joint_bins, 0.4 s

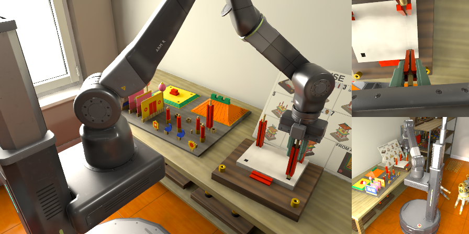R joints 42 49 81 0 50 -47, 419 -406 143, 0 0 -100, 10 -100 0, 19. Torso joints 416. Base. Camera -261 -605 651, 61 61 -52, 70 -72 -2

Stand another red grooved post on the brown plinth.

128 132 129 128 124 128 33 128 128 128 128
